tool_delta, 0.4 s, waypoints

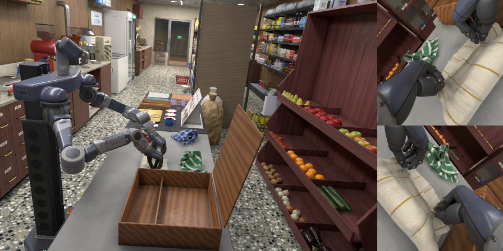R -125 694 1231, 0 100 0, 92 0 38, 0, tips 13 39 125, 21 49 125, 4 49 125, -13 47 121, -28 49 110. L -126 694 1392, 0 100 0, -93 0 36, 0, tips 17 -51 122, 22 -63 125, 4 -56 125, -13 -56 122, -28 -58 109. Base. Camera 745, 3 33 94, 100 -8 0

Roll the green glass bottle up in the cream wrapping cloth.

R500502500500501500500t503515493i499499499m500505499r499512502l498511501 L499500500500500500500t500497496i499505498m500498499r500492500l500492500 B500500500
